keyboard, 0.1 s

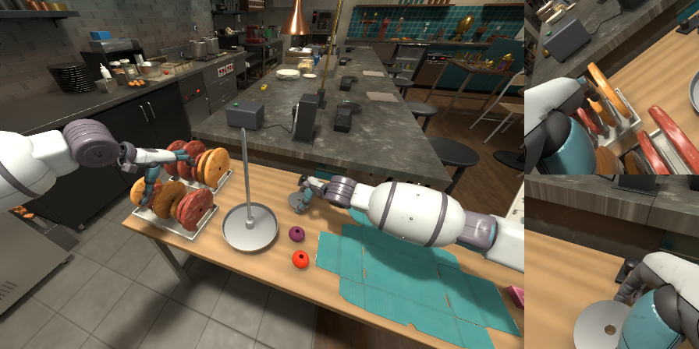R 163 603 525, -39 91 11, 27 0 96, 65, tips 21 0 153, 22 115 155, 8 55 93. L -308 441 452, 0 100 1, -44 1 -90, 119, tips 21 45 130, 30 -159 130, 6 -160 132. Base. Head 6 41. Camera 623, 0 66 75, 100 0 0

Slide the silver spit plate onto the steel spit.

R> x17 thumb 0 4 1 index 0 -4 1
